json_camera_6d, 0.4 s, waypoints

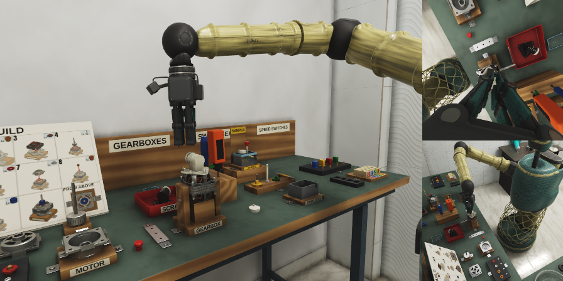R -65 -6 669, 3 99 14, 11 -14 98, 8. Base. Camera 315, -3 -99 -14
{"arm": {"position": [-0.065, -0.006, 0.669], "rotation": [-0.994, 0.018, 0.109, 0.105, -0.142, 0.984], "gripper": 0.008}, "base": [0.000, 0.000, 0.000]}

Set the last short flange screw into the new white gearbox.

{"arm": {"position": [-0.003, -0.011, 0.702], "rotation": [-0.906, 0.092, -0.414, -0.422, -0.116, 0.899], "gripper": 0.000}, "base": [0.000, 0.000, 0.000]}
